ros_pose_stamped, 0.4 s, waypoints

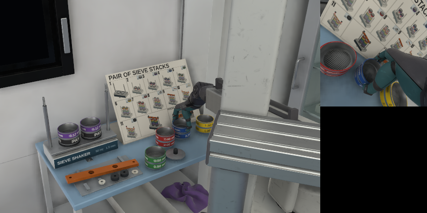R 631 447 56, 0 0 -100, 64 77 0, 75, tips 15 3 123, 24 95 122, 6 92 123, -8 30 74, -17 31 66. Base. Camera -677 154 814, 86 26 -45, 30 -96 2
pose: {position: {x: 0.6312, y: 0.4469, z: 0.0564}, orientation: {x: 0.339, y: 0.941, z: 0.001, w: 0.001}}
gripper: {position: 0.0754}
thumb: {thumb_x: 0.0151, thumb_y: 0.0031, thumb_z: 0.1227}
index: {index_x: 0.0235, index_y: 0.0949, index_z: 0.1215}
middle: {middle_x: 0.0059, middle_y: 0.0922, middle_z: 0.1229}
ring: {ring_x: -0.0080, ring_y: 0.0302, ring_z: 0.0742}
little: {little_x: -0.0167, little_y: 0.0311, little_z: 0.0655}
base: {forward: 0.0000, left: 0.0000, turn_left: 0.000}

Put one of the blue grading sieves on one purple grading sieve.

pose: {position: {x: 0.6051, y: 0.4722, z: 0.1082}, orientation: {x: 0.339, y: 0.941, z: 0.002, w: 0.002}}
gripper: {position: 0.0595}
thumb: {thumb_x: 0.0157, thumb_y: 0.0234, thumb_z: 0.1214}
index: {index_x: 0.0235, index_y: 0.0809, index_z: 0.1235}
middle: {middle_x: 0.0059, middle_y: 0.0808, middle_z: 0.1230}
ring: {ring_x: -0.0079, ring_y: 0.0284, ring_z: 0.0678}
little: {little_x: -0.0155, little_y: 0.0298, little_z: 0.0601}
base: {forward: 0.0000, left: 0.0001, turn_left: 0.000}
